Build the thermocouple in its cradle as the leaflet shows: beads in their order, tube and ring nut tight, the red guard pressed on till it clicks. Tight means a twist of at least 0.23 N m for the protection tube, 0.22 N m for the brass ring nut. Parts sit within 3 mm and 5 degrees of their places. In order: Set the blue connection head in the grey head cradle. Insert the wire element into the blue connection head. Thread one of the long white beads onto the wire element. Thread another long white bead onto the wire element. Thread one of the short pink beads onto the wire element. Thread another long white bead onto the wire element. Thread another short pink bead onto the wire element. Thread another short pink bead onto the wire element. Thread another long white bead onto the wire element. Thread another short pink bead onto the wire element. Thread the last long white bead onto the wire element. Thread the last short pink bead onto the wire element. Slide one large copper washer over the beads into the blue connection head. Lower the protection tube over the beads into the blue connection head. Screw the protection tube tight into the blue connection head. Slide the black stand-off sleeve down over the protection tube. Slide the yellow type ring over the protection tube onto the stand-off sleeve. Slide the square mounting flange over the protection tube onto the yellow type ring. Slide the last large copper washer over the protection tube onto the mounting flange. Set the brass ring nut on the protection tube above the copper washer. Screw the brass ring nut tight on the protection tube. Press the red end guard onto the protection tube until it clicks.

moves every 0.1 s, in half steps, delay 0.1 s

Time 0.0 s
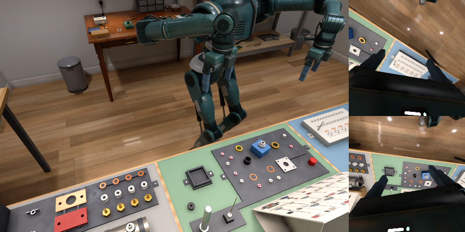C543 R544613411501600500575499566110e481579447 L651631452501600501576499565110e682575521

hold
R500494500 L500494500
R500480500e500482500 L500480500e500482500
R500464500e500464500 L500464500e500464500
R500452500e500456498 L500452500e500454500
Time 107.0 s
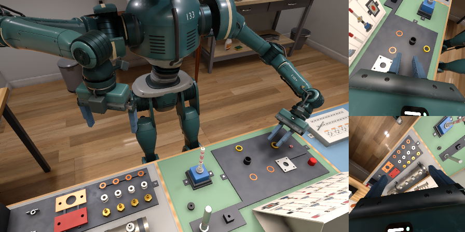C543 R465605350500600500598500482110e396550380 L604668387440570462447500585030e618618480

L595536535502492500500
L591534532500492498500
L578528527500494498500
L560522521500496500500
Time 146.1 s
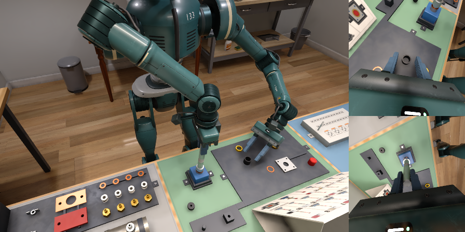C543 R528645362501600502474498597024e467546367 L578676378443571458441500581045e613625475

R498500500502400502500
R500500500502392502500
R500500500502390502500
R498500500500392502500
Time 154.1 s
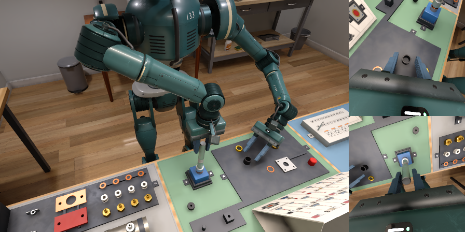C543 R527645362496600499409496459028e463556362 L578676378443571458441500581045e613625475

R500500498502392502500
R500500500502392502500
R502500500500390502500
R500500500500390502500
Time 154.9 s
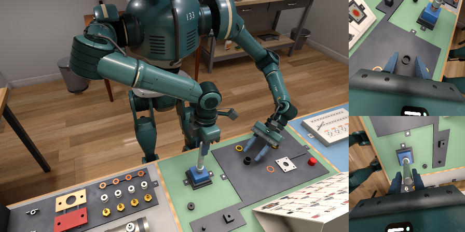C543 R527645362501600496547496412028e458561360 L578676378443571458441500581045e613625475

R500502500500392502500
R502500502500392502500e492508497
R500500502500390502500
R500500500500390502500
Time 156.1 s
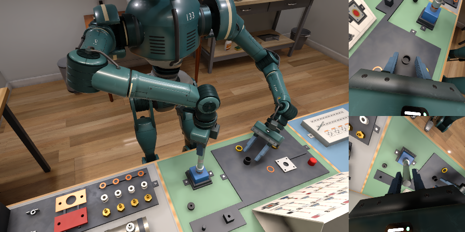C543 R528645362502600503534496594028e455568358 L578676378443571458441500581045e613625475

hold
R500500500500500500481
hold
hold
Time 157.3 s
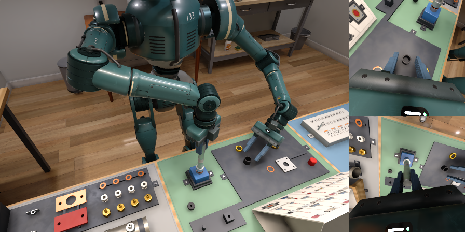C543 R528645362503600501576498565020e455566359 L578676378443571458441500581045e613625475

R502500500500610496500
R500500498498610496500
R500500498498610496500e506484503
R500502498498608496500
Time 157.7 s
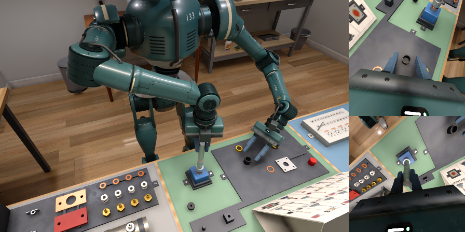C543 R528645362502600499599498489020e456564359 L578676378443571458441500581045e613625475

R500502496498608496500
R500502496496608498500
R500502496496610498500
R498502496496610498500e511484505
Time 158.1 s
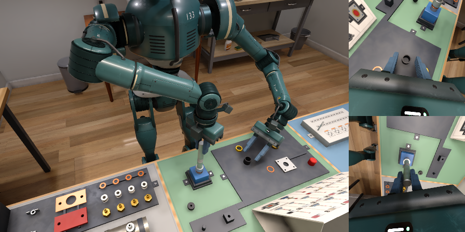C543 R528645362501600498561498421020e458562360 L578676378443571458441500581045e613625475

R496502496496610500500
R496502496496610500500
R496502496496610502500
R496502498496610502500e515482508
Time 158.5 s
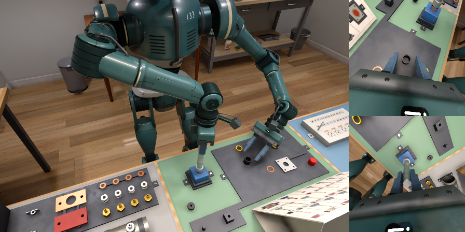C543 R528645362499600499484499401020e460560360 L578676378443571458441500581045e613625475

R494502497496608502500
R494502497496608504500
R494502497498610504500
R494502497497610506500
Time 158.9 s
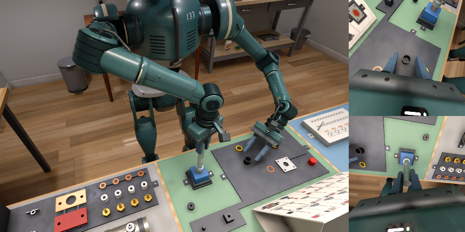C543 R528645362499600500418499443020e461557361 L578676378443571458441500581045e613625475

R494502499497610506500e519480510
R494502501499610506500
R494502501499610506500
R494502501501608506500
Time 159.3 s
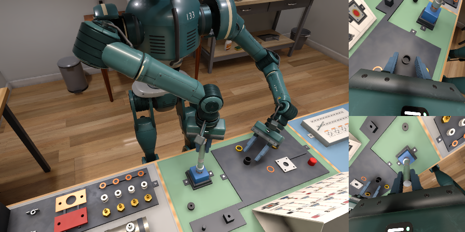C543 R528645362500600502402499522020e463554363 L578676378443571458441500581045e613625475

R494500503502608504500e519474514
R496500504502606504500
R497500506504592504500
R497500506504570504500
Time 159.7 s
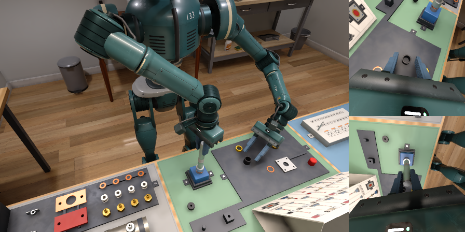C543 R528645362501600502448499585020e465549365 L578676378443571458441500581045e613625475

R497500506504540502500
hold
hold
R497500506504472504510
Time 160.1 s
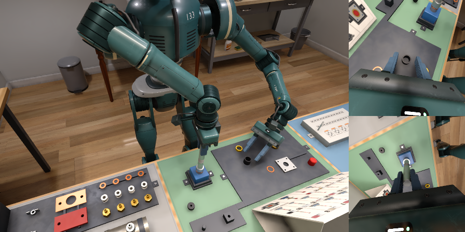C543 R528645362502600502479498598020e467546366 L578676378443571458441500581045e613625475

R497500506504442504508
R495500506504416504500
R498500500502398502500
R498500500502392502500
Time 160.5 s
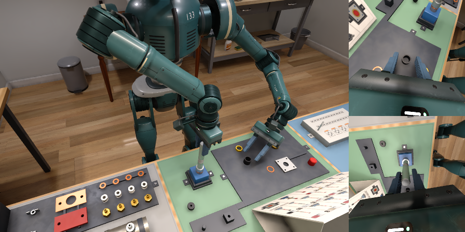C543 R527645362499600503445497583028e466549365 L578676378443571458441500581045e613625475

R498500500502392502500
R500500500500392502500
R500500500500390502500
R500500498500390502500
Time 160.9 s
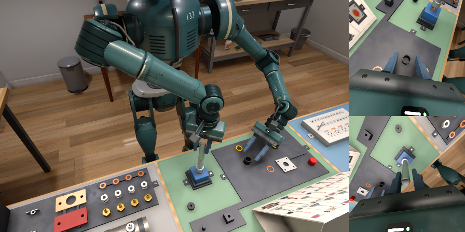C543 R527645362497600502402496518028e464554363 L578676378443571458441500581045e613625475

R500500498500392502500
R500500500500392500500
R500500500502390500500
R500502498500390502500
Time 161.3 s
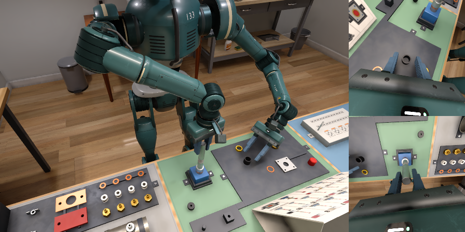C543 R527645362496600498420496441028e462557361 L578676378443571458441500581045e613625475

R500500498500392502500e494506497
R500500500500392502500
R502500500500390502500
R502502500502390502500
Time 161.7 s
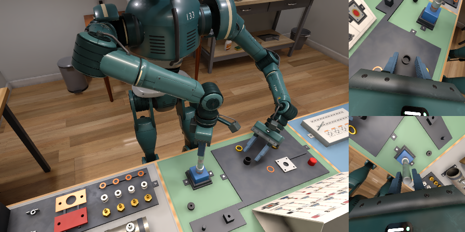C543 R527645362498600496488496401028e460559361 L578676378443571458441500581045e613625475

R500500500502392502500
R500500500500392500500
R500500500500390500500e490506497
R502500500500390502500
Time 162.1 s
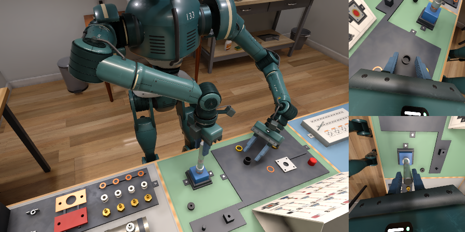C543 R527645362502600496564496423028e457562359 L578676378443571458441500581045e613625475

R502500500500390502500
R500500502502390502500
R500500502502392502500
R500500500500392502500
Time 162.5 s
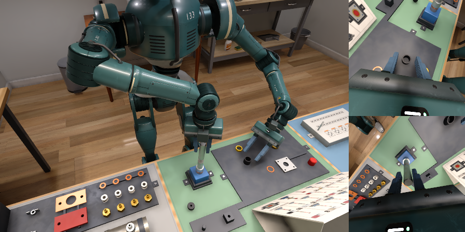C543 R528645362504600499600496494028e456564359 L578676378443571458441500581045e613625475

R500502500500392502500
R500502502500390500500e498504500
R500500502500394500500
R498498500500410502500
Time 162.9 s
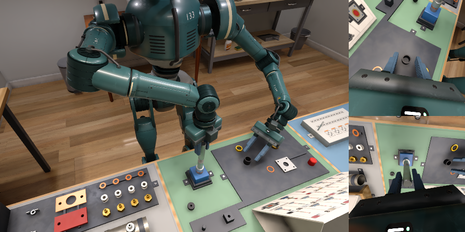C543 R528646362504600502573496568028e455567358 L578676378443571458441500581045e613625475

R500498500500430502500
R500500500500460502500
R500502502500486500500
hold
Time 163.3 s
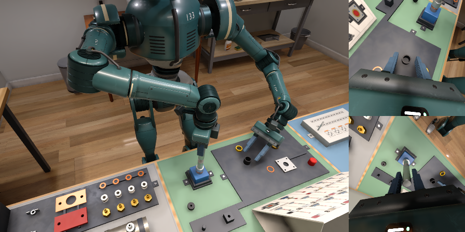C543 R528645362502600503529497596028e455568358 L578676378443571458441500581045e613625475

R500500500500500500482
hold
hold
hold
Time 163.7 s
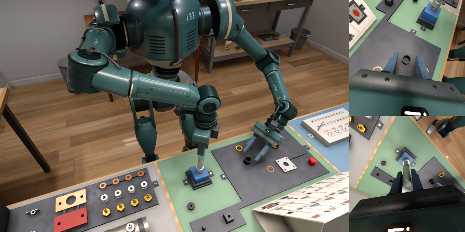C543 R528645362502600503528497596020e455568358 L578676378443571458441500581045e613625475

R502500504502504500500
R502500504504526498500
R500500502504554498500
R500500502502580496500
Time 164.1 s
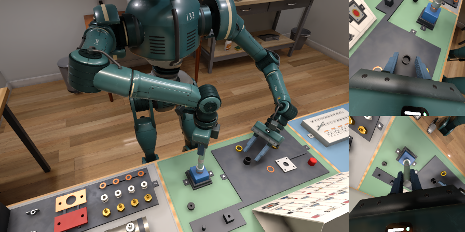C543 R528645362502600502536498593020e455568358 L578676378443571458441500581045e613625475

R502500500502598496500
R502500500502606496500e500486502
R502500498500608496500
R502500498498608496500
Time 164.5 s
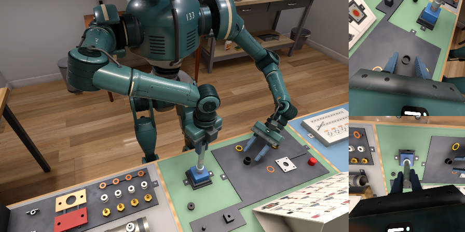C543 R527645362502600501587497550020e456566359 L578676378443571458441500581045e613625475

R502500496498608496500
R500500496496608496500
R500500496496608496500
R500500496496608498500e510484503
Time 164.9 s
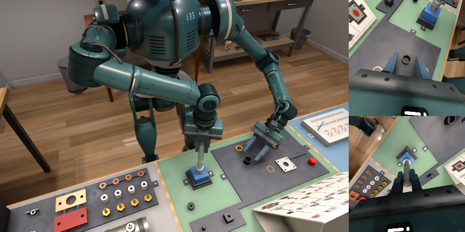C543 R528645362502600499596498472020e456564359 L578676378443571458441500581045e613625475

R500500496496608498500
R498500496494608497500
R498500496494608499500e511486505
R498502496496602500500
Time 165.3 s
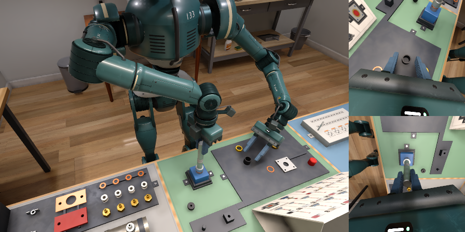C543 R528645362501600498547498412020e458562359 L578676378443571458441500581045e613625475

R496502496496594502500e511486505
R496502496496582502500
R496500496496570504500
R494500497496564504500
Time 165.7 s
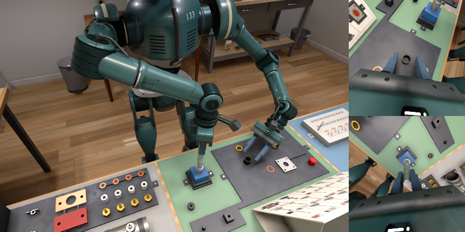C543 R528645362500600499479499402020e460560360 L578676378443571458441500581045e613625475

R494500497496562504500e513482508
R494500497496562504500
R494500497495564506500
R492500497497564506500
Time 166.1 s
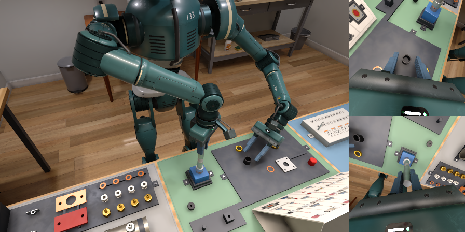C543 R528646362499600500437499422020e461558361 L578676378443571458441500581045e613625475

R492500497497562506500
R492500499497564506500
R494500499497564506500
R494500499497564506500
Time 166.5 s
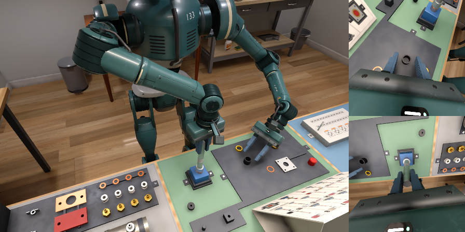C543 R528646362499600501409499459020e461557361 L578676378443571458441500581045e613625475

R494500497497564506500
R494500497497566506500
R492500497499564506500
R492500499499554506500e513484508
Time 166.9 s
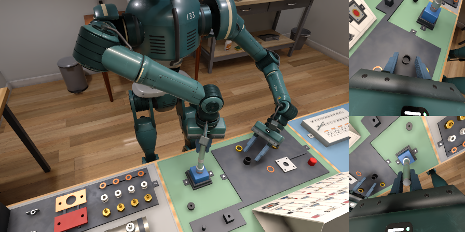C543 R528646363499600502400499505020e462556362 L578676378443571458441500581045e613625475

R492498499499542506500
R494498501499532508500
R492498501499522508500
hold
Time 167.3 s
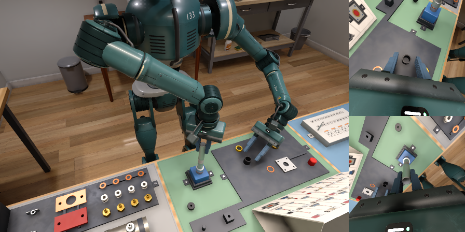C543 R528646362500600503407499536020e463554363 L578676378443571458441500581045e613625475

hold
R492498499
hold
R500500500500500500500
hold
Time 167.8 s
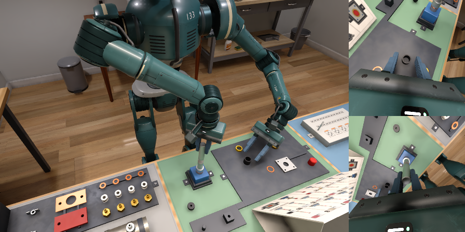C543 R528646362500600502408499540020e463553363 L578676378443571458441500581045e613625475

hold
hold
R498500502500500500516
R496500502500500504500
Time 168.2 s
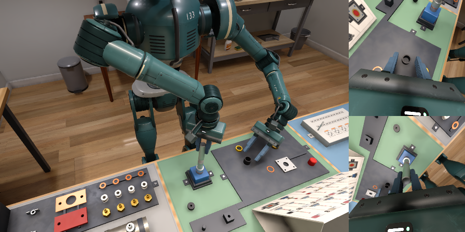C543 R528646362500600502408500540020e463553363 L578676378443571458441500581045e613625475

R494498499501502506500
R496498500501502506500
hold
hold
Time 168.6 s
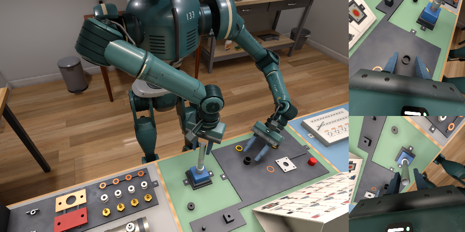C543 R527645362497600503409496541036e464553363 L578676378443571458441500581045e613625475

R500498500
R500484500
R498462500
R490438497500498500500
R476420495500496500500
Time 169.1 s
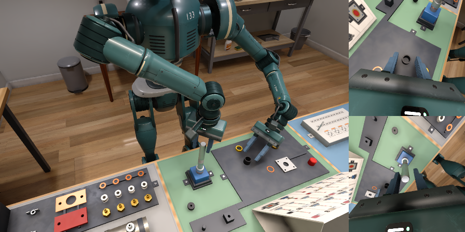C543 R527642362497600502409496541036e463551364 L578676378443571458441500581045e613625475

R449436488500486500500
R419468483500474500500
R400488477502468500500
R392490474502466502500
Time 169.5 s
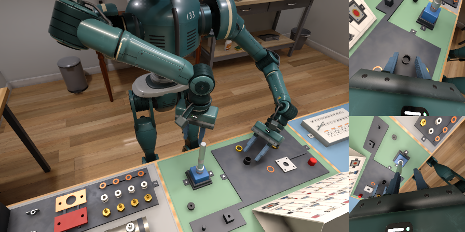C543 R517629360497600502405497531036e450544364 L578676378443571458441500581045e613625475

R390490476500466502500
R390490476500466502500
R390492476500468502500
R390492476500468502500e390530528
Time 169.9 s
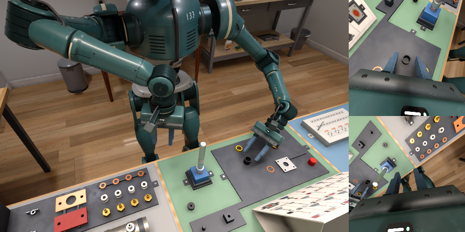C543 R493627355497600501400497506036e426545366 L578676378443571458441500581045e613625475

R392490476502468502500
R394490476502468502500e399546539
R413492482500474502500e422542536
R439496487500482502500
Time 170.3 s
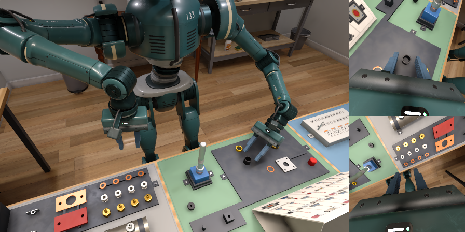C543 R470625350497600500402497481036e403552374 L578676378443571458441500581045e613625475

R469498492500490502500
hold
hold
R500500500500500500500
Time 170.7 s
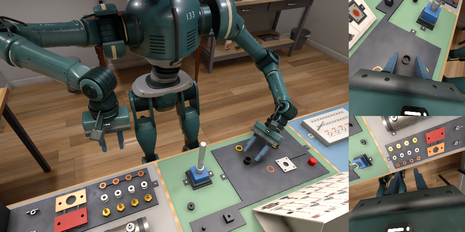C543 R462624348496600500404496473036e396556378 L578676378443571458441500581045e613625475

hold
L498506500500500500492
L492518497
L488528497
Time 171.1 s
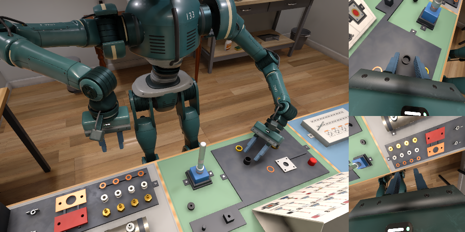C543 R462624348496600500404496473036e396556378 L578677378443571458441500581037e613625475

L490530497
L494528497
L498520500
L500510500
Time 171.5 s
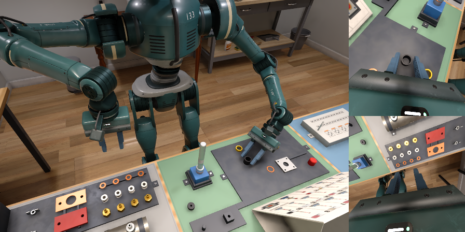C543 R462624348496600500404496473036e396556378 L576683377443571458441500581037e610628473

L500504500
hold
L500502500500500500485
hold
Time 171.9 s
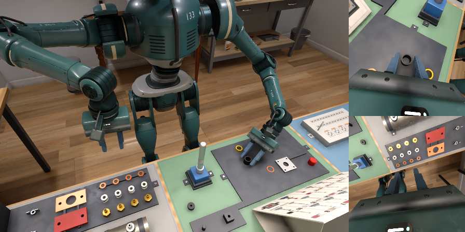C543 R462624348496600500404496473036e396556378 L576684377443571458441500581037e610628473

L500500500
hold
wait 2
L500478500
L496454498
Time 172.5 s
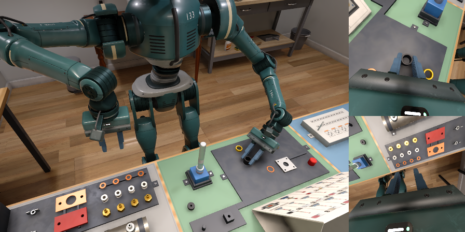C543 R462624348496600500404496473036e396556378 L576684377443571458441500581027e610628473

L481428494500504500500
L465412490500510500500
L449406484500514500500
L438410479500516500500
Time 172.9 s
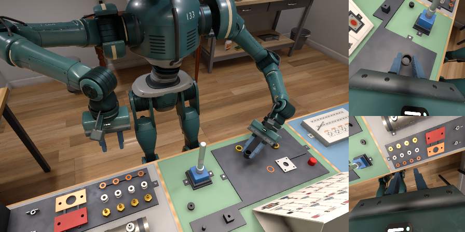C543 R462624348496600500404496473036e396556378 L572670376442571460443500582027e613624472

L434410479500516502500
L434412479500518502500
L434412479500518500500
L432412478500516500500
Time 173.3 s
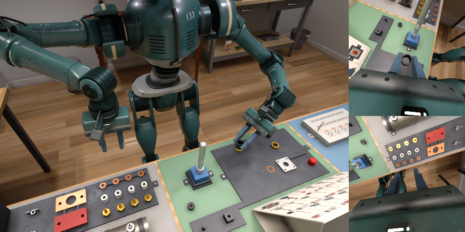C543 R462624348496600500404496473036e396556378 L559650371437571467454500589027e614622461

L426422476500516500500
L421436473500514502500
L424460473500508502500
L434482477
